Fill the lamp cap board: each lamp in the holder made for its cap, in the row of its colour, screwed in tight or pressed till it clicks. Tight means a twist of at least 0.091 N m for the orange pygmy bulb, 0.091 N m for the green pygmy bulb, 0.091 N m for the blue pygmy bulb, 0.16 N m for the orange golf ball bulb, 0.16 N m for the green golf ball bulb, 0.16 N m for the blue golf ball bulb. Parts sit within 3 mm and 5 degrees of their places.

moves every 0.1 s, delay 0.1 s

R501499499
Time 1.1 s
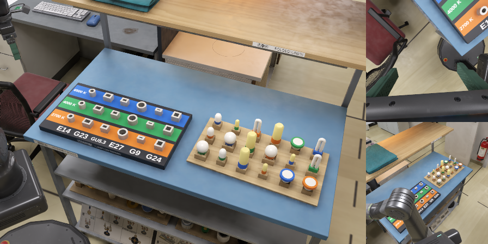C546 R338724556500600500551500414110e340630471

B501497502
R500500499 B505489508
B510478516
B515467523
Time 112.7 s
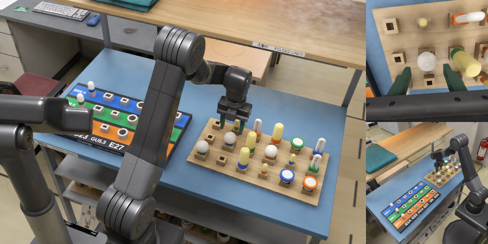C546 R544766496500600500592500461059e498643447

R499522499
R499512499
R499506499500500500460
R499502500500500500460
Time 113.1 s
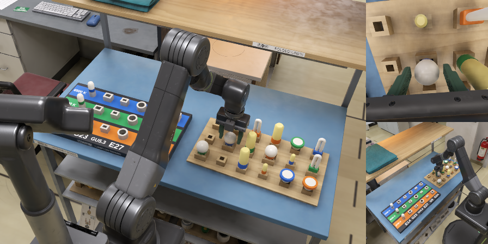C546 R544777496500600500592500461059e501648452

R500500500500500499460
hold
R499499499500500500500
R499499499500500500490
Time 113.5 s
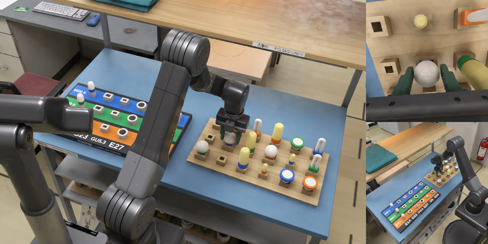C546 R544778496500600500592500461044e501649452

R499498499500500500490
R499490499500500500490
R500481500500499500500
R500471499500491500500
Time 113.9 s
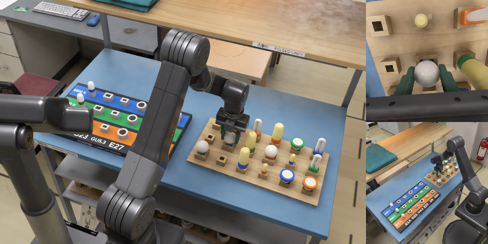C546 R544776496500600500592500461043e500648452

R498464499500482500500
R494458502500471500500
R488455506500462500500
R478460512500459500500
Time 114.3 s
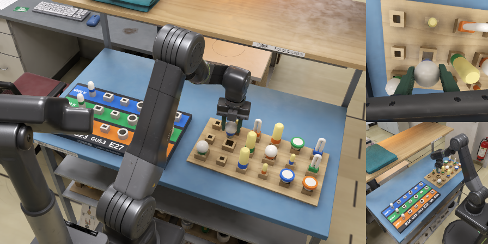C546 R543761496500600500599500487043e496641445

R468468517500459500500
R461477521500458500500
R458484523500458500500
R456490524500458500500
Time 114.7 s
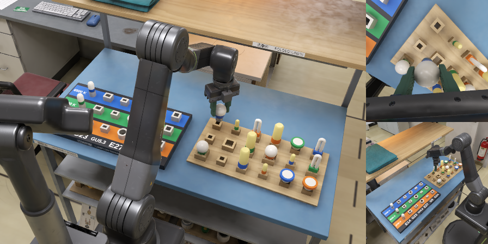C546 R528746504500600500584500555043e484635441

R455495524500458501500
R456498524500459501500
R456500523500459500500
R455500523500458500500
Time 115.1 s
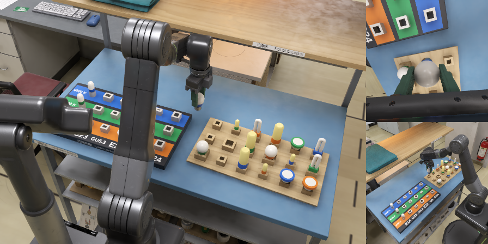C546 R511744513500600500542500591043e477635443

R455499524501458501500
R456499524501459501500
R457499524500459500500
R456499524500459500500
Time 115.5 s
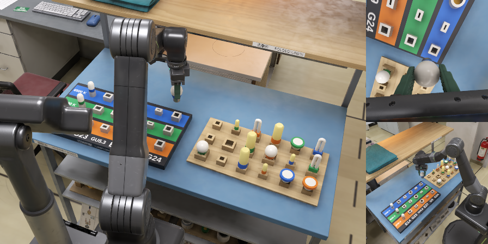C546 R491744524500600500480500598043e469637448

R456499524500458501500
R456499523501458501500
R457499522501459501500
R463499519500459500500
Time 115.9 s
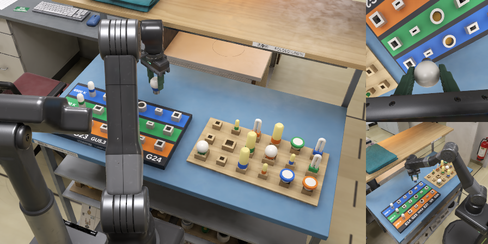C546 R469744536500600500420500560043e458643455

R471500515500460500500
R481499510501467501500
R490499505501476501500
R496499502500487500500
